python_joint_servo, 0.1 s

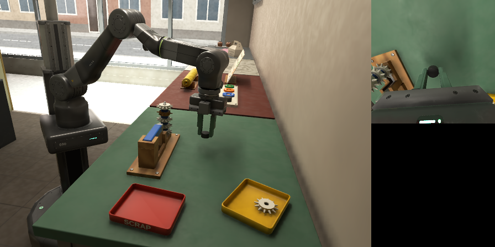R joints -32 57 40 0 84 -94, 677 310 918, 0 0 -100, 81 59 0, 28. Torso joints 377. Base. Camera 1307 -181 1277, -77 50 -38, 53 85 4
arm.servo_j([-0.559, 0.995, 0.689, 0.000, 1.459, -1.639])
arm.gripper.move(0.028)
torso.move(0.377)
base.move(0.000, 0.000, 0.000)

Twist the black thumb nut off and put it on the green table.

arm.servo_j([-0.559, 1.019, 0.723, 0.003, 1.395, -1.500])
arm.gripper.move(0.020)
